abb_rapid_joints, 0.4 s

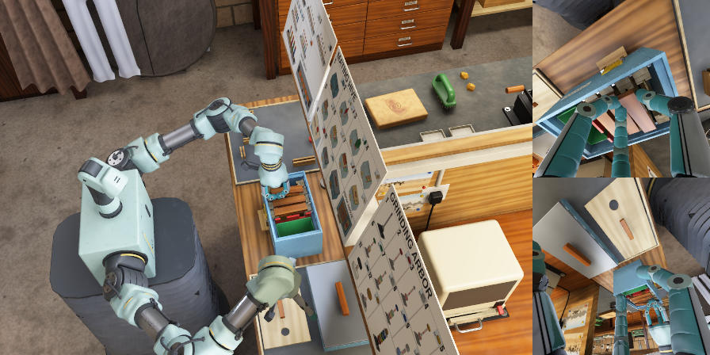R joints 129 56 -98 84 -100 122 54, 484 -322 229, 13 34 -93, -50 84 23, 101, tips 0 -109 130, 29 16 146, -29 17 147. L joints 106 13 -77 79 -130 136 110, 514 28 145, 3 -2 -100, -3 100 -2, 16, tips 0 32 147, 7 -4 147, -6 -4 147. Torso joints 234. Base. Camera 414 -936 1527, 5 60 -80, 98 -16 -7
T_ROB_R: MoveAbsJ [128.6,55.8,-97.7,83.6,-99.6,122.2,54.0], vmax, fine, tool0;
T_ROB_R: g_MoveTo 101.2;
T_ROB_R: Set_thumb [0.0,-109.4,130.2];
T_ROB_R: Set_index [29.0,16.4,146.3];
T_ROB_R: Set_middle [-28.7,16.6,146.8];
T_ROB_L: MoveAbsJ [106.2,13.0,-76.9,79.3,-129.6,136.4,110.1], vmax, fine, tool0;
T_ROB_L: g_MoveTo 15.5;
T_ROB_L: Set_thumb [0.0,31.7,146.7];
T_ROB_L: Set_index [6.8,-4.2,146.7];
T_ROB_L: Set_middle [-6.3,-4.3,147.0];
Set_torso [234.0];
Set_base [0.0,0.0,0.0];

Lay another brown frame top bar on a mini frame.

T_ROB_R: g_MoveTo 101.7;
T_ROB_R: Set_thumb [0.0,-109.9,130.5];
T_ROB_R: Set_index [29.1,16.6,146.3];
T_ROB_R: Set_middle [-28.2,16.4,146.6];
T_ROB_L: MoveAbsJ [105.8,13.4,-76.9,79.8,-129.7,136.2,110.3], vmax, fine, tool0;
T_ROB_L: g_MoveTo 0.8;
T_ROB_L: Set_thumb [0.0,19.5,142.8];
T_ROB_L: Set_index [1.1,3.5,141.9];
T_ROB_L: Set_middle [-0.9,2.8,142.9];
